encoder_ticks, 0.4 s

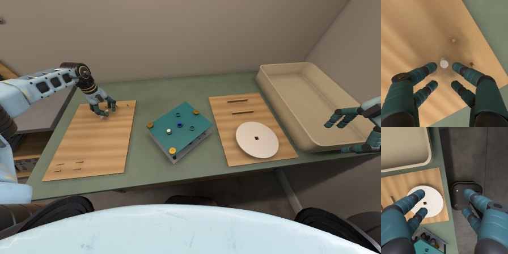R joints 131 102 -105 124 -83 115 24, 315 -421 1039, 0 -1 -100, -100 -1 0, 63, tips 19 -40 131, 19 40 131, -19 40 131, -19 -40 131. L joints 93 54 -115 60 -77 72 -30, 544 457 840, 0 0 -100, 84 -54 0, 24, tips 19 20 131, 19 -20 131, -19 -20 131, -19 20 131. Torso joints 663. Base. Camera 123 3 1350, 55 2 -84, 4 -100 0
3540,3207,852,3460,1109,3360,2324,63,19,-40,131,19,40,131,-19,40,131,-19,-40,131,3108,2668,743,2727,1174,2868,1708,24,19,20,131,19,-20,131,-19,-20,131,-19,20,131,663,0,0,2048

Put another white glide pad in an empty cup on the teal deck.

3540,3207,852,3460,1109,3361,2325,64,19,-41,131,19,40,131,-19,41,131,-19,-40,131,3091,2663,744,2720,1174,2852,1705,13,19,14,132,19,-14,131,-19,-14,131,-19,14,131,663,0,0,2048
